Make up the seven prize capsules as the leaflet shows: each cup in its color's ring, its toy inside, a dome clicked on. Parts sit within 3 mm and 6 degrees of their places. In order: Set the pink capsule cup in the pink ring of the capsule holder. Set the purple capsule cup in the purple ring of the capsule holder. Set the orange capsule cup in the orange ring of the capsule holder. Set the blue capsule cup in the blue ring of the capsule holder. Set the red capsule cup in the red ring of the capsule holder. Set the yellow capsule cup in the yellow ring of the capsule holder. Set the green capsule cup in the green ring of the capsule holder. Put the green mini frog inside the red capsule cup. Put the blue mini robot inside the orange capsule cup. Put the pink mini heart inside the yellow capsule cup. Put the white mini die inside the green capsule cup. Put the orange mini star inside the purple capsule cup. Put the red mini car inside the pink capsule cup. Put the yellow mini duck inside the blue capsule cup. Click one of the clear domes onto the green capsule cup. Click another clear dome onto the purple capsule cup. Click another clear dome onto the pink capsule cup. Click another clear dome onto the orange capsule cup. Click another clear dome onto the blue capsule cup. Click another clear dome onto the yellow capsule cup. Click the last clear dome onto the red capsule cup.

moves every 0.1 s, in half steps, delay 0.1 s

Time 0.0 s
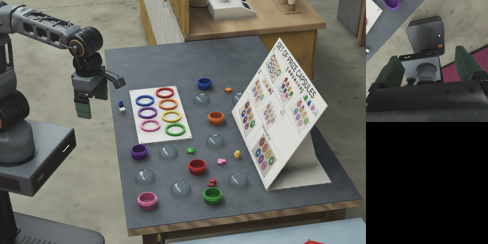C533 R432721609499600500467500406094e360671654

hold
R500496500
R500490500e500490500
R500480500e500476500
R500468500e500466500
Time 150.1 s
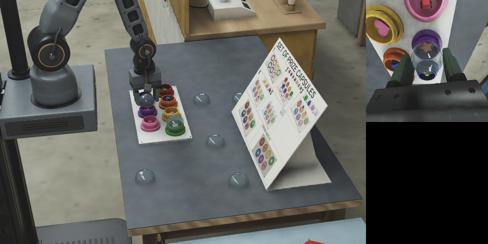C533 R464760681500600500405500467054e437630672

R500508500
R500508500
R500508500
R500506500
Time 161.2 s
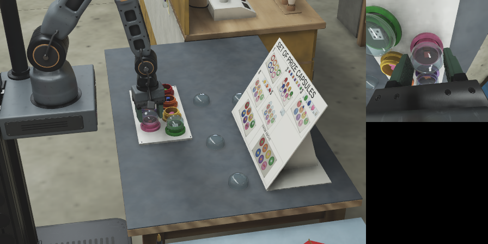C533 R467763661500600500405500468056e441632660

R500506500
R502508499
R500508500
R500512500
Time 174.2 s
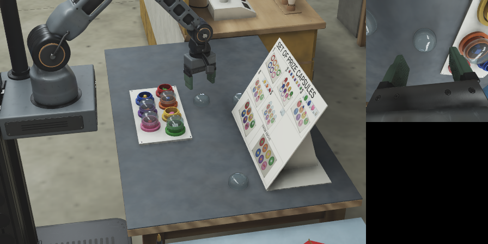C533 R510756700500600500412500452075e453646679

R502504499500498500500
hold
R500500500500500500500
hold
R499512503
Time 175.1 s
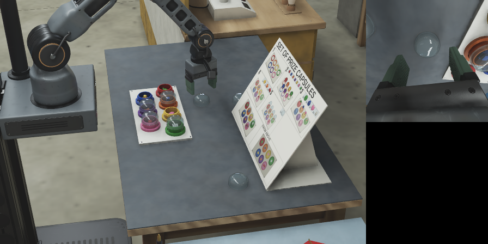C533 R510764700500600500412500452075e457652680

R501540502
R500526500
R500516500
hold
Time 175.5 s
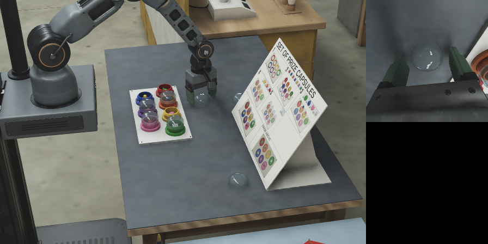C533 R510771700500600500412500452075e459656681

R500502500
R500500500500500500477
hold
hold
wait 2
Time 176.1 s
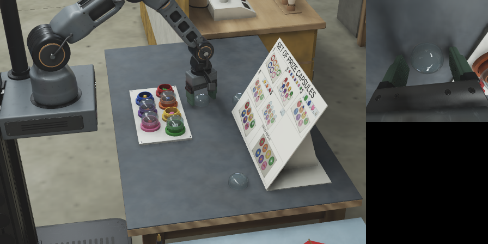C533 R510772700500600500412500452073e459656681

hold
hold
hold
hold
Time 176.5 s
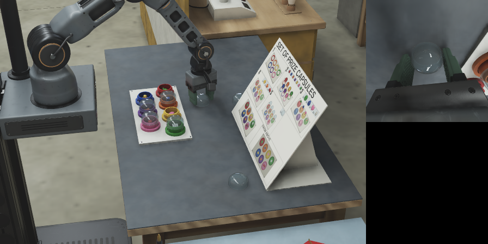C533 R510772700500600500412500452054e459656681

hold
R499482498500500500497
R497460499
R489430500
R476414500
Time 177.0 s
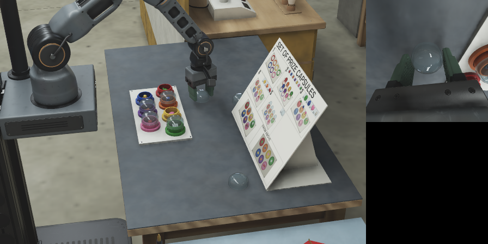C533 R509763700500600500412500452054e456650680

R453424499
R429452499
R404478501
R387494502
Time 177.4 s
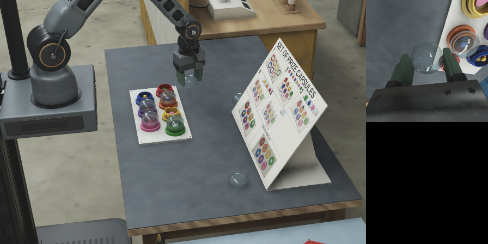C533 R495752700500600500412500452056e443637678

R379500499
R379502499
R391504500
R409508501
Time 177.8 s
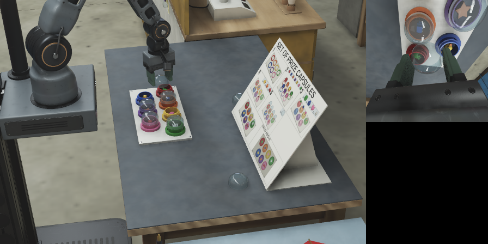C533 R470752700501600500412501452054e431629678

R441512500
R469516499
R489512500
hold
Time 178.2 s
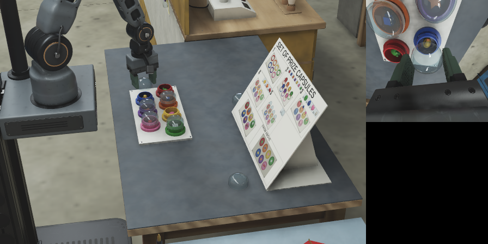C533 R461754700500600500412500452054e429628680

R500500500
hold
R500502500
R501510502
R501522502
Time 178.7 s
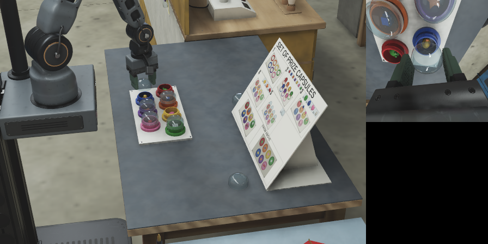C533 R461755700500600500412500452054e430629680

R501528502
R500526500
R500518500
R500512500
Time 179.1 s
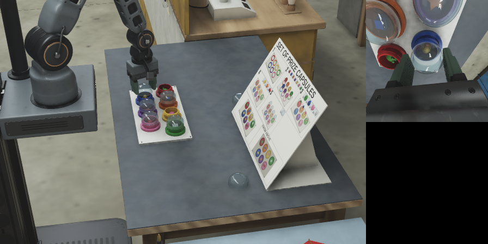C533 R461761700500600500412500452055e434632683

R500508500
R500508500
R500508500
R500506500
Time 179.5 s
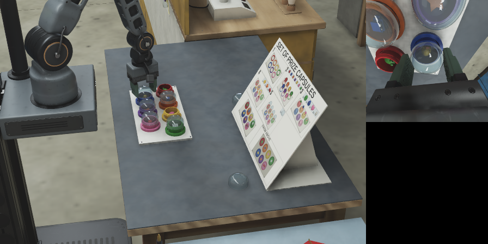C533 R461763701500600500412500452056e435633684

hold
hold
R500500500500500500490
hold
hold
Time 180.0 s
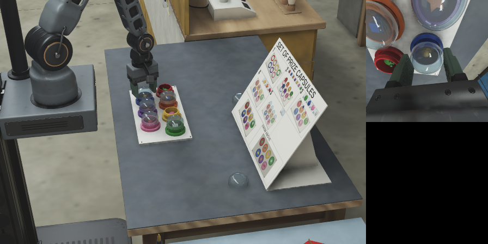C533 R461763701500600500412500452056e435633684

hold
hold
R500504500
R500508500
R500508500
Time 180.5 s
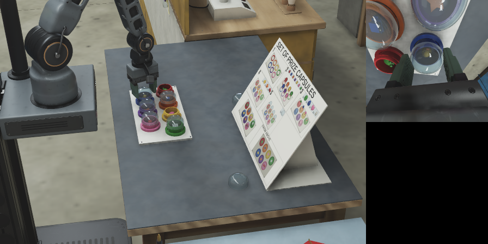C533 R461764701500600500412500452056e436634684

R500510500
R500516500
R500520500
hold
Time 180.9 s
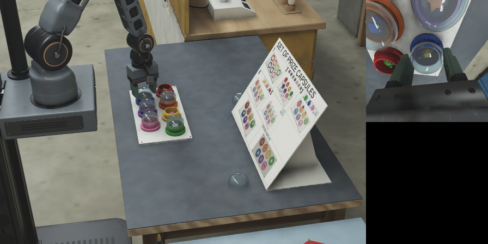C533 R461764701500600500412500452056e436634685

hold
hold
R502512499
R500506500500500500510
R500504500
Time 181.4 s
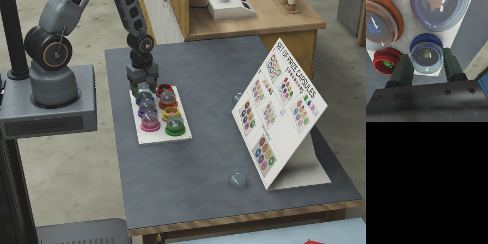C533 R461764701500600500412500452056e436634684

hold
hold
hold
hold
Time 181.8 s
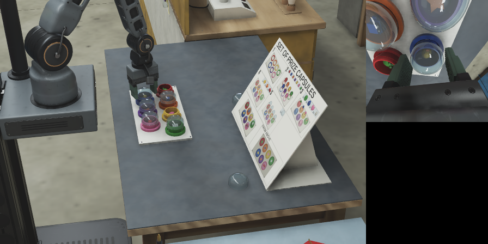C533 R461764701500600500412500452066e436634685

hold
hold
R500482500
R501466497500500500509
R506458489
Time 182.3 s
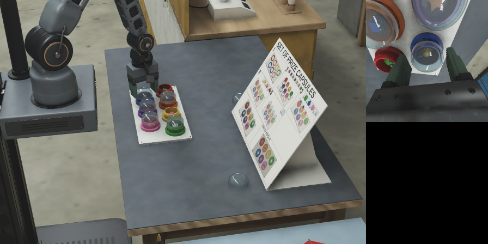C533 R461761701500600500412500452066e434632683

R515460474
R535470445500496500500
R553482417500490500500
R564490402500486500500
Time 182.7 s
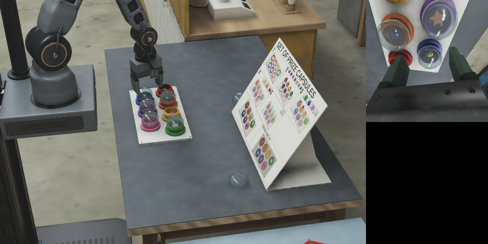C533 R468754689500600501414500449075e432628674

R566496398498482501500
R566498396498480501500
R567500394497480499500
R567500394499480498500
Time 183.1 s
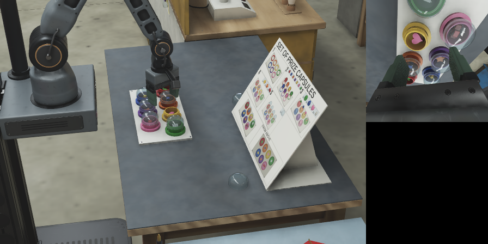C533 R482753667500600501422500437075e438630662

R566502396497478499500
R567500396497478499500
R569500393497478499500
R567500394500478500500
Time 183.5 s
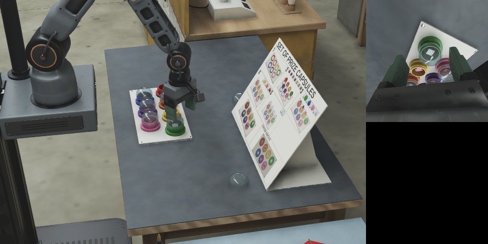C533 R496753645500600501433500426075e445635651

R566500396500478500500
R567500396497478499500
R567500396497478499500
R566500396497480499500
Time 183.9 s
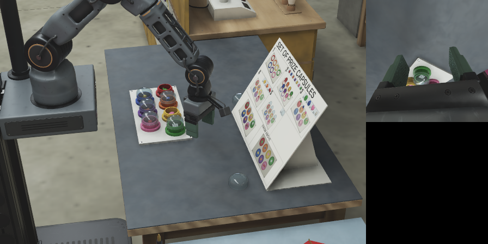C533 R510753622500600501446500416075e452644640

R567502394499480498500
R567502396500482500500
R566502398498482501500
R560506408497484499500
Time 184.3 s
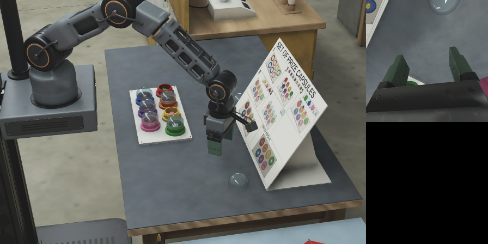C533 R525753600499600501459500409075e459659629

R549512423499488498500
R534514448
R520516471
R509510490
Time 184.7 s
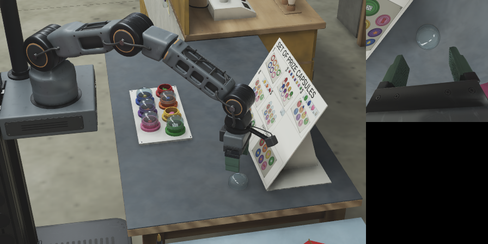C533 R532756587500600501463501407075e463673623

hold
hold
hold
R501514502
R501530502
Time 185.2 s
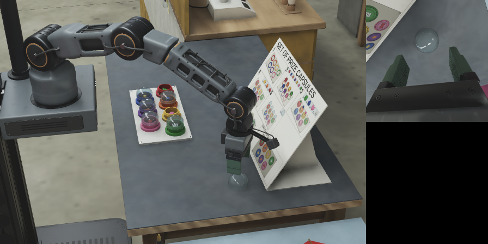C533 R532757587500600500463500407075e463674623

R500546500
R500552500
R500550500
R502540499
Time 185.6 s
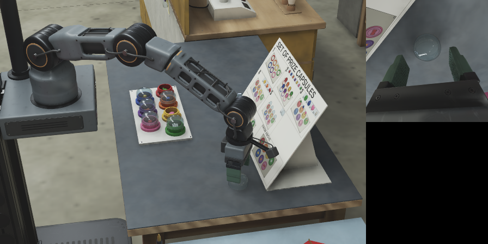C533 R532767587500600501463500407075e464681622

R500526500
R500516500
hold
R500502500
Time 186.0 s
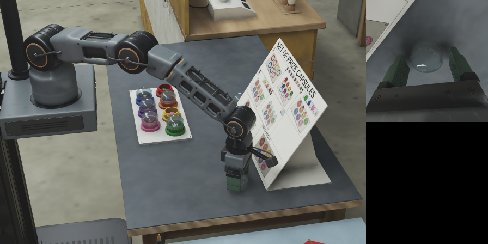C533 R532772587500600500463500407075e465684622

R500500500500500500477
hold
hold
hold
hold
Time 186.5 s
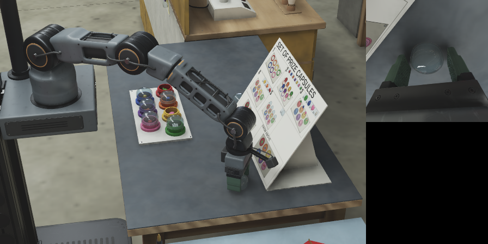C533 R532772587500600501463500407060e465684622

hold
hold
hold
R498480501
R497456503
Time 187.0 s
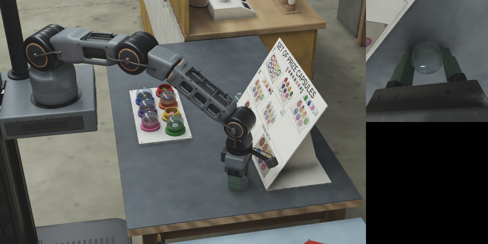C533 R532772587500600501463500407054e465683622

R490430517
R479416538
R466424566
R450450590
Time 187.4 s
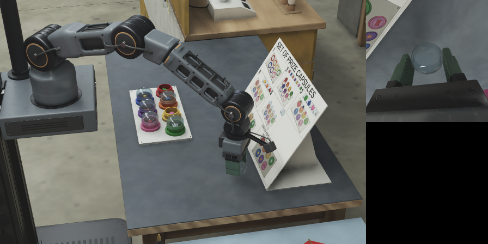C533 R529756593500600500463500407054e461664627

R442476602
R437492609
R438500611
R438502613
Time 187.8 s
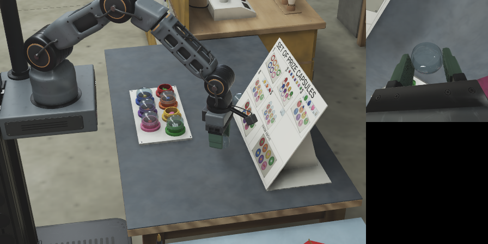C533 R517752615500600500463500407054e454646639

R438500613500500500500
R437500613
R437502613
R438502611
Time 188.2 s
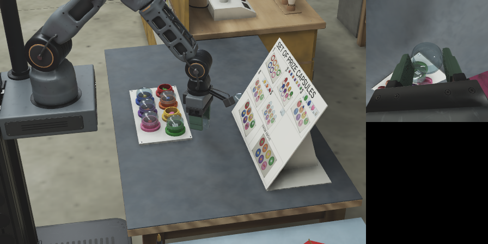C533 R504752639501600499463500407054e447637650

R438502611
R439502610
R444506601
R452508585
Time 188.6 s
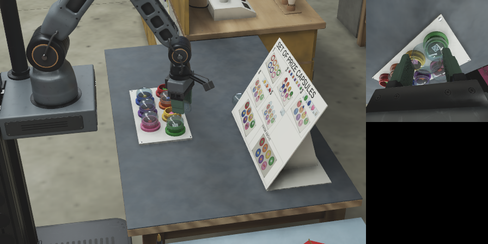C533 R491752663501600499463499407054e441632662

R467512558
R484516533
R493512514
hold
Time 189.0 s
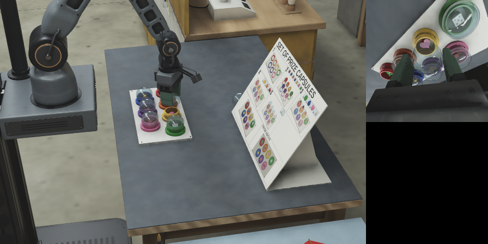C533 R484755674500600499463499407054e440632666

hold
hold
R503512501
R503522501
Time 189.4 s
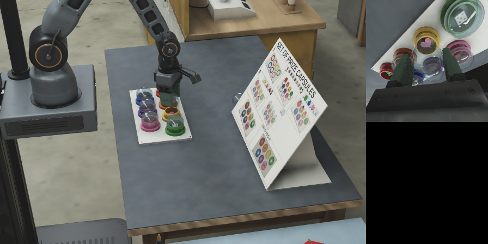C533 R484755674500600500463500407054e441632666

R501528502
R500526500
R500520500
R502512499
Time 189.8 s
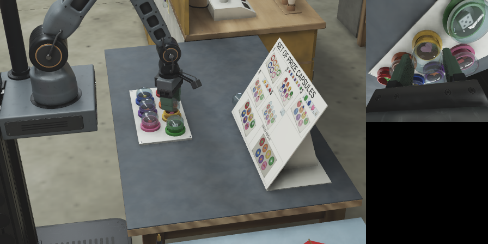C533 R484761674500600500463500407054e445635667

R500508500
R498506501
R500506500
R500506500
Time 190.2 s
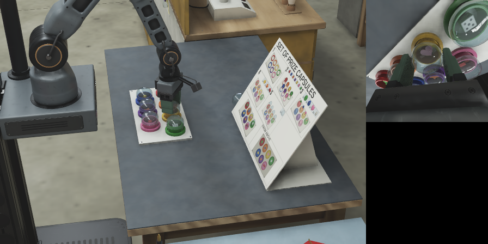C533 R484762674500600500463500407054e446636667

hold
R500502500500498500497
R500500500500498500490
hold
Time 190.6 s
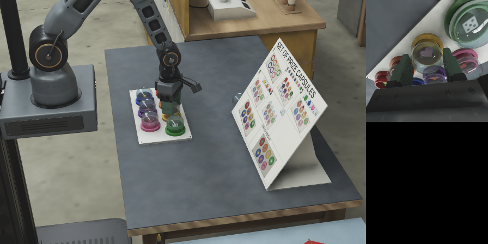C533 R484763674500600500464500407056e447637667

hold
hold
hold
R499504498
R499508498
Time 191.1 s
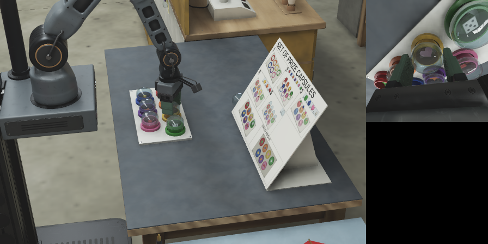C533 R484763674500600500464500407056e447637667

R500510500
R500510500
R500514500
R500518500
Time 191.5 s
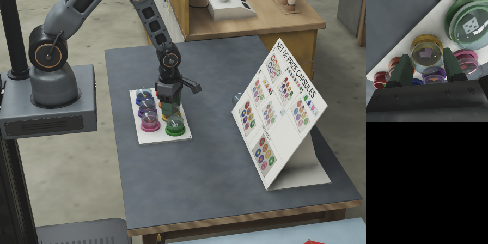C533 R484764674500600500464500407056e447637667

R500520500
R500518500
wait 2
R500512500
R500506500501500502510
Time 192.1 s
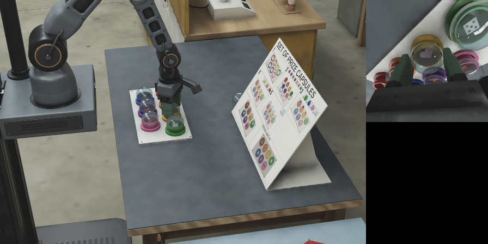C533 R484764674501600500464500407056e447637667

R500504500
hold
hold
hold
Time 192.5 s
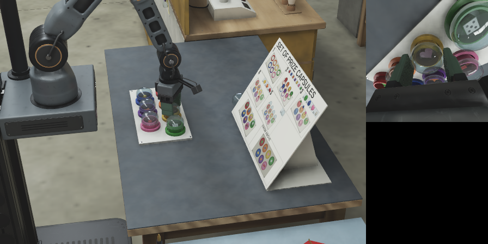C533 R484764674500600500464500407062e448638667

hold
hold
hold
R500482500
R500464500500500500509
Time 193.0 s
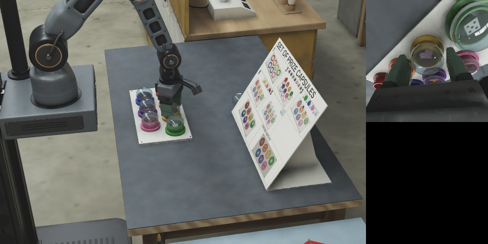C533 R484764674500600500464500407066e447637667

R506456504500492500500
R518454512500478500500
R544454531500458500500
R566458545500440500500
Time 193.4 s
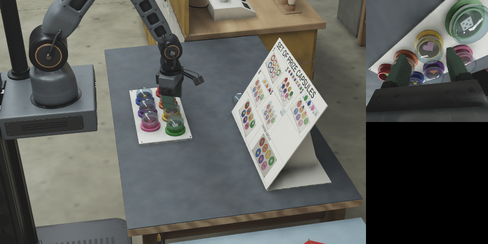C533 R487754676500600500475500403070e442633667

R578470553498428501500
R580484552500426500500
R580494548500426500500
R580502541500426500500
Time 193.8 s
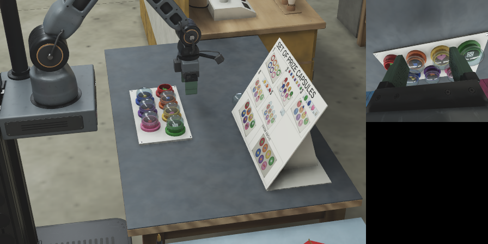C533 R504749687500600500528500404075e448639672

R580508537500428500500
R583512533501428497500
R587516529501426497500
R592520525499426498500
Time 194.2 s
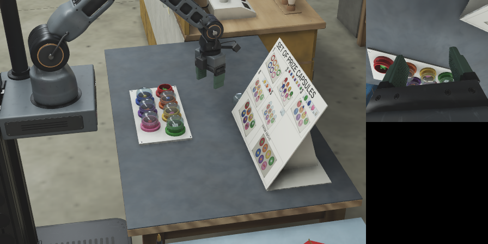C533 R522751695500600500574500433075e458652676

R590524519499434498500
R581524514500444500500
R559518511502460499500
R540512506501476497500
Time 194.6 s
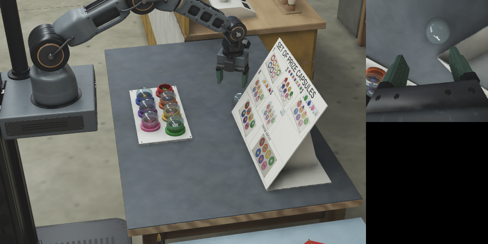C533 R540756699499600500596501474075e467670678

hold
R506502499
R502500499500500500500
hold
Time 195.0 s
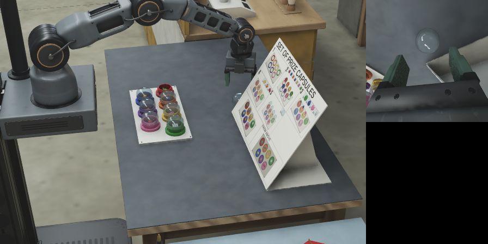C533 R544757699500600500598500480075e468674678

hold
R500514500
R502528499
R502546499
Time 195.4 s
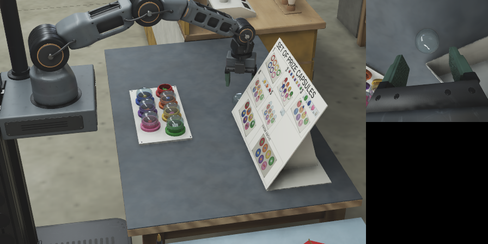C533 R544759699500600500598500481075e469676678

R502552499
R502550499
R500540500
R500526500
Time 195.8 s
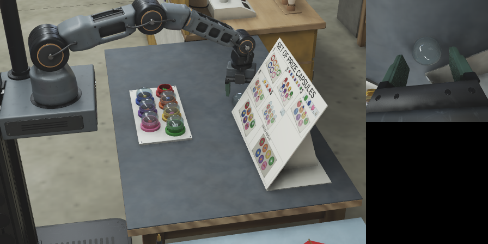C533 R544769699500600500598500481075e470683679

R500516500
hold
hold
R500498500500500500477
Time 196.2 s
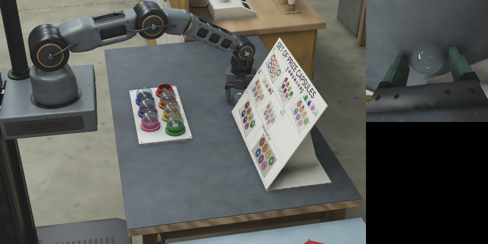C533 R544772699500600500598500481075e471684679

hold
R500500500
hold
hold
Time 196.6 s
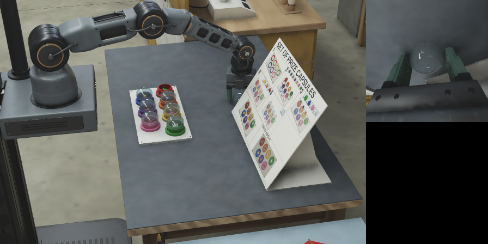C533 R544772699500600500598500481057e471684679

hold
hold
R500500500500500500497
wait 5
R500482500
